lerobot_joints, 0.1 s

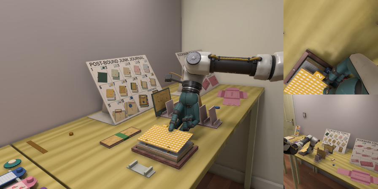R joints 25 9 69 39 -86 108, 541 -179 829, 32 88 -36, -15 -33 -93, 0, tips 15 40 124, 24 52 126, 6 52 125, -10 43 56, -22 41 51. Torso joints 425. Base. Camera 437 377 1092, 33 -91 -25, -94 -32 -5
{"j1.pos": 25.5, "j2.pos": 9.0, "j3.pos": 69.3, "j4.pos": 38.7, "j5.pos": -86.4, "j6.pos": 108.1, "grip.pos": 0, "thumb_x.pos": 15.0, "thumb_y.pos": 40.2, "thumb_z.pos": 123.8, "index_x.pos": 23.9, "index_y.pos": 51.7, "index_z.pos": 125.5, "middle_x.pos": 6.4, "middle_y.pos": 52.4, "middle_z.pos": 124.7, "ring_x.pos": -10.1, "ring_y.pos": 43.0, "ring_z.pos": 56.0, "little_x.pos": -21.8, "little_y.pos": 41.4, "little_z.pos": 51.0, "t1.pos": 425.3, "forward.pos": 0.0, "left.pos": 0.0, "turn_left.pos": 0.0}

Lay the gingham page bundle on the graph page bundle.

{"j1.pos": 25.5, "j2.pos": 8.2, "j3.pos": 69.8, "j4.pos": 35.8, "j5.pos": -87.0, "j6.pos": 108.7, "grip.pos": 0, "thumb_x.pos": 16.0, "thumb_y.pos": 40.2, "thumb_z.pos": 123.8, "index_x.pos": 23.9, "index_y.pos": 50.7, "index_z.pos": 125.5, "middle_x.pos": 6.3, "middle_y.pos": 51.4, "middle_z.pos": 124.7, "ring_x.pos": -10.4, "ring_y.pos": 42.4, "ring_z.pos": 56.2, "little_x.pos": -21.4, "little_y.pos": 41.4, "little_z.pos": 50.9, "t1.pos": 425.3, "forward.pos": 0.0, "left.pos": 0.0, "turn_left.pos": 0.0}
